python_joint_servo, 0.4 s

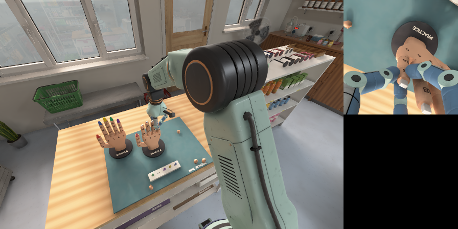R joints -3 23 93 -1 55 -86, 512 23 194, 3 0 -100, 3 100 0, 9, tips 0 -10 145, 14 8 144, -11 6 145. Torso joints 276. Base. Camera 45 173 712, 66 -32 -68, -44 -90 0
arm.servo_j([-0.045, 0.402, 1.617, -0.009, 0.963, -1.493])
arm.gripper.move(0.009)
arm.move_thumb(0.000, -0.010, 0.145)
arm.move_index(0.014, 0.008, 0.144)
arm.move_middle(-0.011, 0.006, 0.145)
torso.move(0.276)
base.move(0.000, 0.000, 0.000)

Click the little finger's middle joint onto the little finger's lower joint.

arm.servo_j([-0.047, 0.400, 1.614, -0.012, 0.973, -1.489])
arm.gripper.move(0.021)
arm.move_thumb(0.000, 0.012, 0.131)
arm.move_index(-0.014, -0.008, 0.124)
arm.move_middle(0.017, -0.010, 0.123)
